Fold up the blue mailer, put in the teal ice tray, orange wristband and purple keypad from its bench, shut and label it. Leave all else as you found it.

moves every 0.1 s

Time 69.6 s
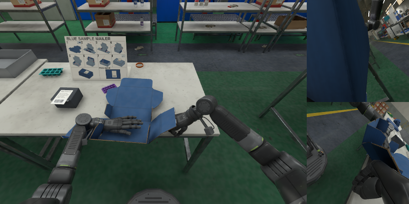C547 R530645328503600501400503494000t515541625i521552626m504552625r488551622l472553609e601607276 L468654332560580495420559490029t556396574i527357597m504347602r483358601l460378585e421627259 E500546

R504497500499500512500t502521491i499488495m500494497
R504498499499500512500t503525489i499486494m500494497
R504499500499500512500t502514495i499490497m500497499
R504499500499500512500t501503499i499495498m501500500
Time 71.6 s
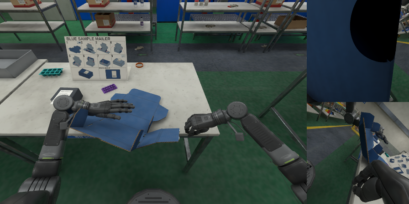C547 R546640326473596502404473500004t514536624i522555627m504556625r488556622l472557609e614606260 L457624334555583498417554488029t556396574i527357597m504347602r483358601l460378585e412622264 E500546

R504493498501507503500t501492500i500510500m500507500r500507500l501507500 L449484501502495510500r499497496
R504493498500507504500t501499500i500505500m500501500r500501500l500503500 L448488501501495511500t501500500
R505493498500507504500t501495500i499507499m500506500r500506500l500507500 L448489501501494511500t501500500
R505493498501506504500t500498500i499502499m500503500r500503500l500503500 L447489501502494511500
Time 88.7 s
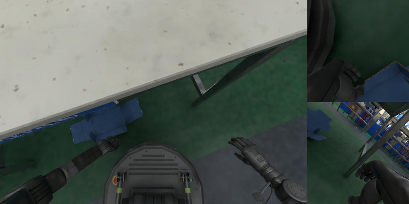C576 R601668233489596524459474587051t515513625i521580626m504580626r488580622l473583610e578590150 L427729243476576561472435570015t516462621i521430625m504434624r488430622l472428609e407611204 E500546

Lt499509502i500503500
L500499500
Lm500499500
L499503503
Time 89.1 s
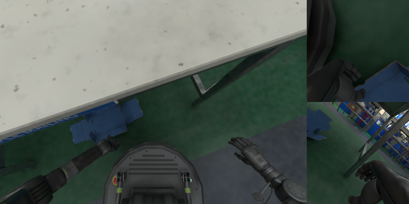C576 R601668233489596524459474587051t515513625i521580626m504580626r488580622l473583610e578590150 L427729243476576561472435570029t515475624i521431625m504431625r488430622l472428609e407611204 E500546

L497509507
L495513511501501500500
L494514513
L495515513
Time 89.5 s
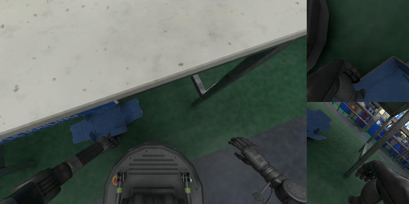C576 R601668233489597524459474587051t515513625i521580626m504580626r488580622l473583610e578590150 L425735248476575561472434570029t515475624i521431625m504431625r488430622l472428609e411614208 E500546

L495515513
L497511510
L499505505
hold
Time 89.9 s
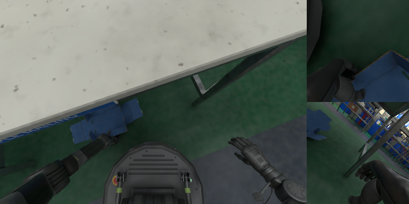C576 R601668233489597524459474587051t515513625i521580626m504580626r488580622l473583610e578590150 L424739251476575561472434570029t515475624i521431625m504431625r488430622l472428609e416616214 E500546

hold
Lt500495500i500505500m500505500r500506500l500505500
hold
Lt500495500i500505500m500505500r500506500l500505500
Lt500496500i500505500m500505500r500506500l500505500
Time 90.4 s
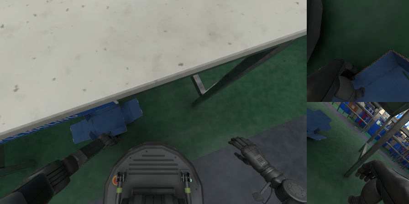C576 R601668233489597524459474587051t515513625i521580626m504580626r488580622l473583610e578590150 L424739251476575561472434570020t515471624i521435625m504436625r488436622l472433609e416616214 E500546

Lt500496500i500505500m500505500r500506500l500505500
Lt500496500i500505500m500505500r500506500l500505500
Lt500496500i500505500m500505500r500506500l500505500
Lt500495500i500505500m500505500r500506500l500505500
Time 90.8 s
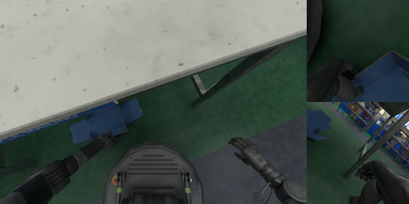C576 R601668233489597524459474587051t515513625i521580626m504580626r488580622l473583610e578590150 L424739251476575561472434570009t515466624i521442626m504442625r488443622l472439609e416616214 E500546

Lt500495500i500506500m500505500r500506499l501505500
Lt500495500i500506500m500505500l501505500
Li500505500m500504500r500501500l500505500
Lt501486495i500507497m501503498r500502499l500505500
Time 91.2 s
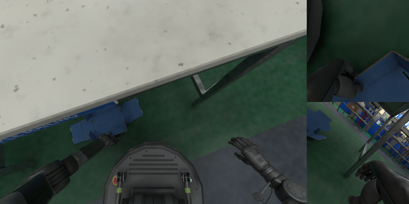C576 R601668233489597524459474587051t515513625i521580626m504580626r488580622l473583610e578590150 L424739251476575561472434570001t515463625i521447626m504447626r488447622l472446609e416616214 E500546

Lt503471486i499514492m501506495r501504498l500504500
Lt505462478i498519489m501509494r501506497
Ll501502499
Li498521490m501511495l502503499
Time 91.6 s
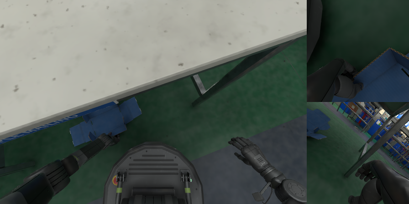C576 R601668233489597524459474587051t515513625i521580626m504580626r488580622l473583610e578590150 L424739251476575561473434570000t516459624i522447625m504447625r488448621l472449609e416616214 E500546

Lt504465480i497521489
Li497522489l501502499
hold
L500496500
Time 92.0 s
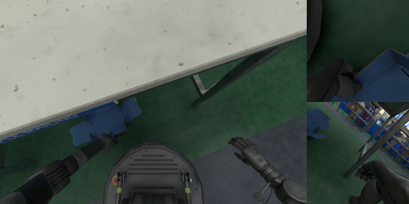C576 R601668233489597524459474587051t515513625i521580626m504580626r488580622l473583610e578590150 L424739251476575561473434570000t516459624i521447625m506448625r488448621l472449609e416616214 E500546

L500490500
L499485499
L499483500501500500500
L500481500
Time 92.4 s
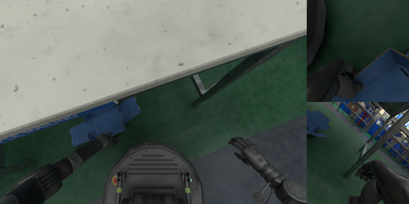C576 R601668233489596524459474587051t515513625i521580626m504580626r488580622l473583610e578590150 L424734251476575561473434570000t516459624i521447625m506448625r488449621l473450609e411614211 E500546

L500476500
L499472500e479488486
L500470500
L500468500
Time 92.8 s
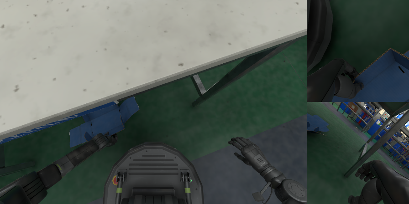C575 R601668233489596524459474587051t515513625i521580626m504580626r488580622l473583610e578590150 L424723251476575561473434570000t516459624i521447625m506448625r488449621l473451608e402609206 E500546

L500468500
L500468500
L500468500
L500475501
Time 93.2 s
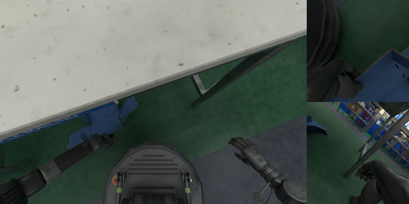C575 R601668233489596524459474587051t515513625i521580626m504580626r488580622l473583610e578590150 L424710251476575561473434570000t517460624i521447625m506448625r488450621l473451608e393602203 E500546

L500487501
hold
hold
hold
E493499
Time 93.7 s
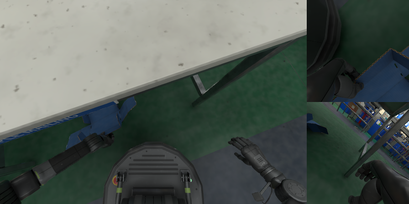C575 R601668233489596524459474587051t515513625i521580626m504580626r488580622l473583610e578590150 L424706251476575561473434570000t517460624i521447625m506448625r488450620l473451608e392601203 E500546

E475494
E447487
E415479
E385472
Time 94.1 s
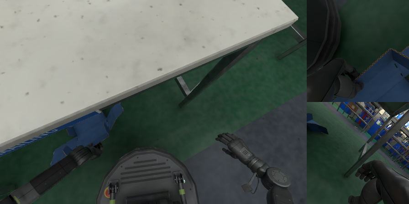C573 R599668244487597523449474582051t515513625i521580626m504580626r488580622l473583610e586591158 L422707242470575559465434567000t517460624i521447625m506448625r488450620l473451608e395601191 E493544

E361466
Lr500502499 E346463
E338461
E340461
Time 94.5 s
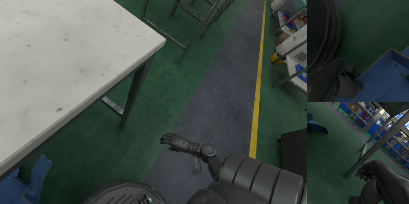C555 R579672289477597513415474545051t515513625i521580626m504580626r488580622l473583610e610595208 L427711198444575535436434540000t517460624i521447625m506448625r488450620l473451608e429605140 E460536

E352464
E373469
E400476
E434484
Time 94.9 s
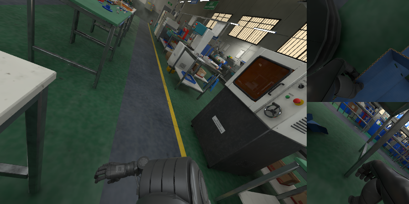C528 R524681324474597495406474479051t515513625i521580626m504580626r488580622l473583610e601604284 L468720156435575490426434489000t517460624i521447625m506448625r488450620l473451608e508614114 E421527

hold
hold
hold
hold
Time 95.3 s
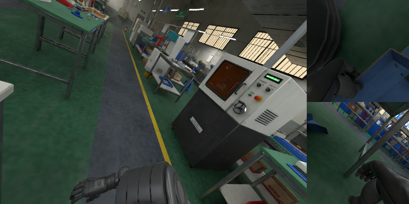C524 R511683326475597491410474466051t515513625i521580626m504580626r488580622l473583610e593606297 L480722152437575481428434478000t517460624i521447625m506448625r488450621l473451608e525616116 E414525

hold
Lm499511494
hold
E506501
E524506
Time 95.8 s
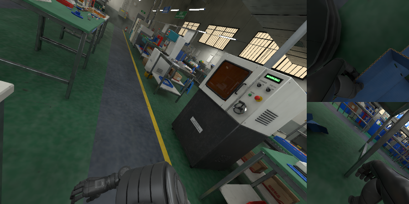C524 R512683326475597491409474467051t515513625i521580626m504580626r488580622l473583610e594606296 L479722152437575482428434479000t516460624i521447625m505449625r488450620l473451608e523616115 E415525

Lm500509495 E553513
E585521
E615528
E638533
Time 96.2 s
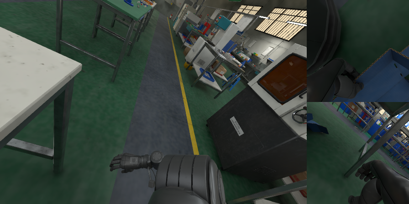C535 R541679318474597500404474498051t515513625i521580626m504580626r488580622l473583610e609601264 L454717164434575503425434503000t516460624i521447625m504449624r488450620l473451608e484612115 E431529

E655537
E662539
E660539
E648537
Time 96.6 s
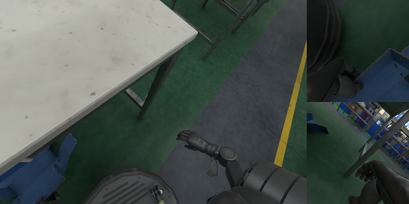C564 R591670270481597518428474565051t515513625i521580626m504580626r488580622l473583610e602593184 L422709218454575547448434554000t516460624i521447625m504449624r488450620l473451608e410603161 E474540

E627532
E600524
E566516
hold
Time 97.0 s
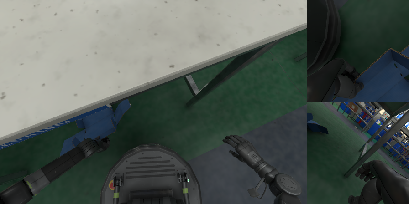C575 R601668236488597524456474586051t515513625i521580626m504580626r488580622l473583610e580590152 L424707249474575561471434569000t516460624i521447625m504449624r488450620l473451608e392601200 E498546

Lt502465480i498523488
hold
hold
hold
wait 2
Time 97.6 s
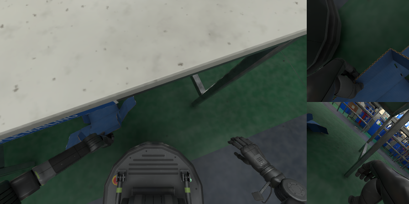C576 R601668234489597524459474587051t515513625i521580626m504580626r488580622l473583610e578590150 L424707251476575561472434570000t516460624i521447625m504449624r488450620l473451608e392601203 E500546

B498499502
B493496510
B486491521
B478486532
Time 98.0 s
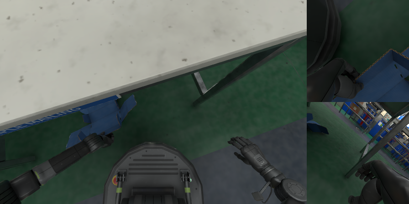C576 R601668233489597524458474587051t515513625i521580626m504580626r488580622l473583610e578590150 L425707250476575561472434570000t516460624i521447625m504449624r488450620l473451608e392601205 E500546

B470482542
B464479551
B459475559
B455471566
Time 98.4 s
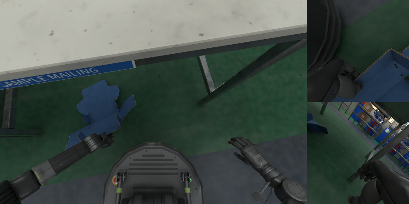C576 R601668233489597524459474587051t515513625i521580626m504580626r488580622l473583610e577590150 L425707251476575561472434570000t516460624i521447625m504449624r488450620l473451608e392601208 E500546

B451467573
B448465578
B446465579
B445464581
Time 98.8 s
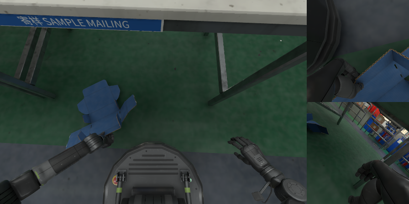C576 R601668234489597524459474587051t515513625i521580626m504580626r488580622l473583610e576590151 L424707251476575561472434570000t516460624i521447625m504449624r488450620l473451608e391601209 E500546

B445464580
Lm501508496r501501500 B447465579
L500499500 B449466576
B451468572
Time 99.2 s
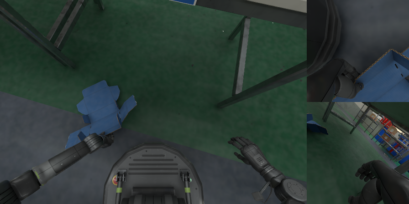C576 R601668234489597524459474587051t515513625i521580626m504580626r488580622l473583610e576590151 L425707251476575562472434570000t516460624i521447625m505448625r488450621l473451608e391601209 E500546

B455471566
Lt502465480m500510495r500502499 B460475559
B466479550
B472483540
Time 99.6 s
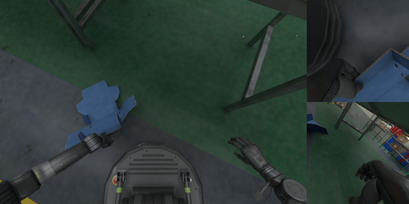C575 R601668234489596524459474587051t515513625i521580626m504580626r488580622l473583610e578590150 L424707251476575562472434570000t516460624i521447625m504448625r488450621l473451608e392601203 E500546

B479487530
Lm501509496 B487492519
B494497509
hold
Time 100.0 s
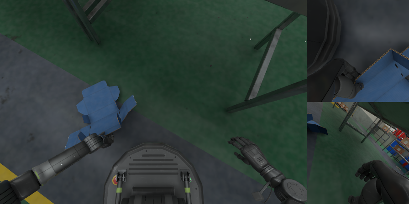C575 R601668234489596524459474587051t515513625i521580626m504580626r488580622l473583610e578590150 L424706251476575562473434570000t516460624i521447625m504448625r488450621l473451608e391601203 E500546

hold
hold
hold
hold
R500497500 L500497501
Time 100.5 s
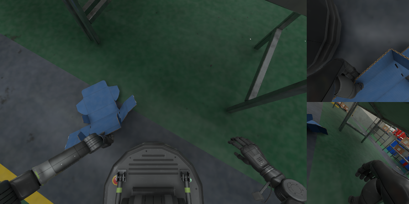C576 R601668234489596524459474587051t515513625i521580626m504580626r488580622l473583610e578590150 L424707251476575562472434570000t516460624i521447625m505448625r488450621l473451608e392601203 E500546

R500493501e498497500 L500493502501500500500e500493502
R500489501501500500500e498494500 L500488502e501487503
R500485501e498490500 L500484502e502483502
R500483500e499487499 L500482500501500500500e503480501
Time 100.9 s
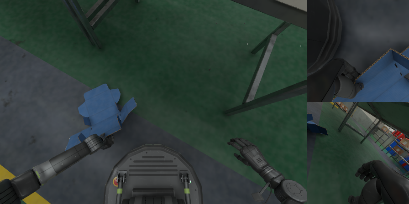C574 R601669237489596525459473587051t515513625i521580626m504580626r488580622l473583610e578593152 L424708254476575562472433569000t516460624i521447625m505448625r488450621l473451608e392601206 E500546

R500479501e500483499 L500479502e504476501
R500476500500500500500e501480498 L500475501m500510494e504474500
R500474500e501479496 L500473500e502473500
R500473500e501479496 L500473499e501473499
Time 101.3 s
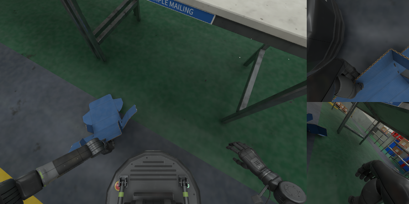C569 R601675247489596525459473587051t515513625i521580626m504580626r488580622l473583610e578601161 L424713265476574563472433569000t516460624i521447625m504449624r488450621l473451608e393607216 E500546

R500476500e501480497 L500476501m501508496r500501500e504475499
R500479500e501481498 L500479500e506476499
R500479500501500500500e501481498 L500479500e506476499
R500478500e501480498 L500478500e505476499
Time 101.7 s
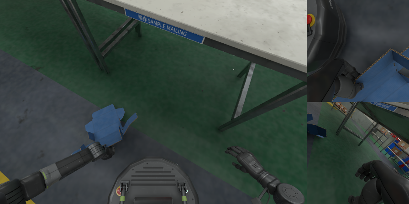C564 R601680256489596526459472587051t515513625i521580626m504580626r488580622l473583610e578607169 L424718274476574563472433569000t516460624i521447625m504448625r488450621l473451608e395610225 E500546

R500478500e502480498 L500478500e505476499
R500478500e502480498 L499477500i498524487r500503499e504475499
R500479500e502480498 L500478500e505476499
R500478500e502480498 L501478500e505477498
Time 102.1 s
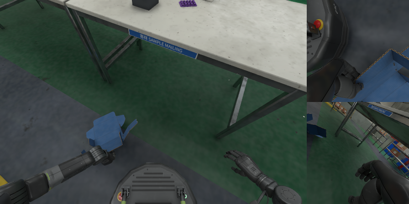C560 R601684264489596526459472586051t515513625i521580626m504580626r488580622l473583610e579612176 L424722282476574563472433569000t516460624i521447625m504448625r488450621l473451608e397614233 E500546

R500478500499500500500e502480498 L501479499e505477498
R500480500e501481499 L499480499e505477499
R500479500e501480498 L499479500e504477499
R500478500e501480498 L500478500e504477498
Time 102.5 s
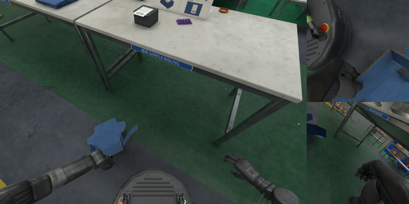C556 R601687272489596526459472587051t515513625i521580626m504580626r488580622l473583610e579616183 L424725289476574563472433569000t516460624i521447625m504448625r488450621l473451608e398616240 E500546

R500479500e501480498 L501479499e505478498
R500478500e501480498 L500478499e504477498
R500479500e501480499 L500479500e504477499
R500480500e501481499 L499481500e505478499
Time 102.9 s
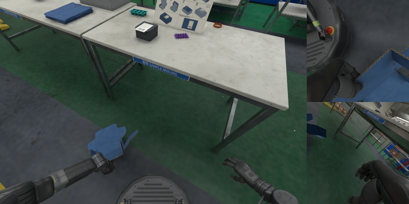C553 R601690278489596525459472587051t515513625i521580626m504580626r488580622l473583610e580619188 L424728295476574563472433569000t516460624i521447625m504448625r488450621l473451608e400618245 E500546

R500479501e502480499 L500479500e504478499
R500478500e502479498 L500477500e503477498
R500480500499500500500e501480499 L500479499e504478498
R500479500e501480499 L500480499e505478499
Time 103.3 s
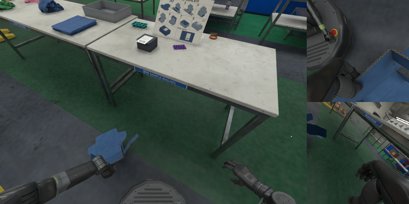C551 R601692283489596525459473587051t515513625i521580626m504580626r488580622l473583610e580621193 L424730300476574563472433569000t516460624i521447625m504448625r488450621l473451608e402619250 E500546

R500477501e502479498 L500478499e503477499
R500478500e502479498 L500478500e503478499
R500480500e501480499 L500480500499500500500e504479499
R500480500e501480499 L500480500e504479499
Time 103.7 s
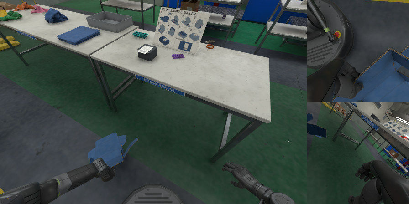C549 R601693287489596525459473587051t515513625i521580626m504580626r488580622l473583610e581621197 L424731304476574563472433569000t516460624i521447625m504448625r488450621l473451608e403618254 E500546

R500480500e501479499 L500479500e503479499
R500479500e501479499 L500479499e503478498
R500477500e501478498 L500478499e502478499
R500477500499500500500e501478499 L499478500e502478499
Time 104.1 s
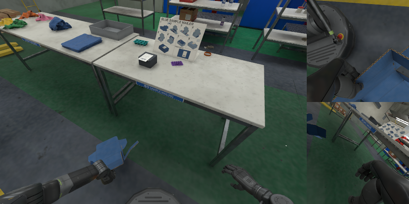C547 R601694290489596525459473587051t515513625i521580626m504580626r488580622l473583610e581624200 L424733307476575562472434570000t516460624i521447625m504448625r488450621l473451608e404620257 E500546

R499480500e501479500 L500480500e504479500
R499484501e500480502 L500484500e507481500
R500488501e500484502 L500488500t501465481r501503499e506485501
R500492500e501490501 L500492500e503490500
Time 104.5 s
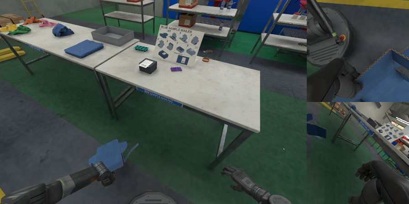C546 R601696292489596524459474587051t515513625i521580626m504580626r488580622l473583610e581624203 L424735309476575562472434569000t516460624i521447625m504448625r488450621l473451608e407621260 E500546

R500496500 L500496501e501496500
Le499499500
hold
hold
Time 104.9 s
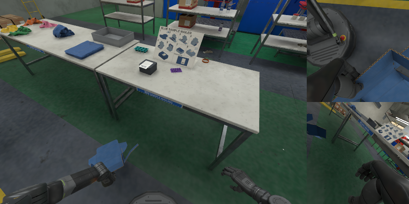C546 R601697292489596524459474587051t515513625i521580626m504580626r488580622l473583610e581625203 L424735309476575562472434569000t515460624i521447625m504449625r488451621l473451608e407622260 E500546

hold
R500489502500499500500t500498500i500503500m500502500r500503500l500502500 L499481506
R500480503t500492500i500508500m500508500r500508500l500507499 L498464512501500501500
R500476503500498500500t500487500i500513500m500513500r500513500l500510498 L497455515
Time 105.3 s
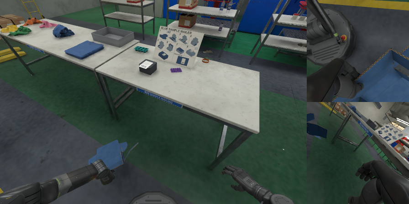C546 R601693293489596524458473587057t515511625i521583626m504583626r487584622l473586609e583624201 L424728311476574562472433569000t515460624i521447625m504449625r488451621l473451608e401618260 E500546

R500478503l500508498 L498457514501501501500
R501478503499499500500l500505498 L498456516502501501500
R500477503499499500500 L498457516
R500477503500498500500 L498457515502500501500
